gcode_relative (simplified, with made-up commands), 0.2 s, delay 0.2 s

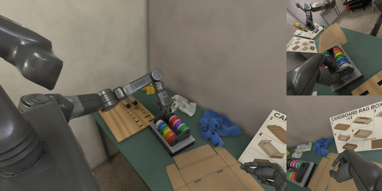R 520 -237 209, -5 78 -62, 95 -14 -26, 3, tips 15 33 124, 16 60 125, 6 44 74, -10 40 66, -21 39 60. L 538 212 134, 0 0 -100, 14 99 0, 3, tips 15 -37 124, 24 -54 126, 6 -55 126, -10 -43 56, -22 -42 51. Base. Camera 71 -235 741, 48 64 -60, 79 -61 -3

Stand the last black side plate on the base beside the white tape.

T2 G91 G1 X-0.5 Y-0.6 Z-0.2 A0.0 B0.0 C0.0 S0.0
